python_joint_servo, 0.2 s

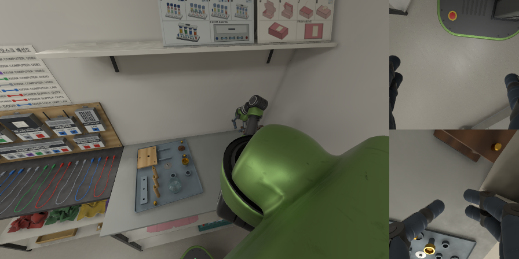R joints 71 40 89 36 -105 133, 335 -763 1041, 0 -1 -100, -99 12 0, 25, tips 0 -21 145, 12 20 147, -12 21 146. L joints 0 -55 130 0 -108 0, 74 220 742, 13 0 -99, -99 0 -13, 126, tips 0 75 145, 12 -74 147, -12 -74 147. Torso joints 601. Base. Head -47 41. Camera 88 -64 1616, 52 -55 -65, -73 -68 0
right.servo_j([1.234, 0.698, 1.550, 0.632, -1.824, 2.323])
right.gripper.move(0.025)
right.move_thumb(0.000, -0.021, 0.145)
right.move_index(0.012, 0.020, 0.147)
right.move_middle(-0.012, 0.021, 0.146)
left.servo_j([-0.006, -0.959, 2.269, 0.000, -1.883, 0.003])
left.gripper.move(0.126)
left.move_thumb(0.000, 0.075, 0.145)
left.move_index(0.012, -0.074, 0.147)
left.move_middle(-0.012, -0.074, 0.147)
torso.move(0.601)
base.move(0.000, 0.000, 0.000)
head.move(-0.817, 0.710)

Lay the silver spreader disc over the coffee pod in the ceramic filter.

right.servo_j([1.141, 0.605, 1.668, 0.619, -1.830, 2.379])
right.gripper.move(0.027)
right.move_thumb(0.000, -0.023, 0.145)
right.move_index(0.012, 0.022, 0.147)
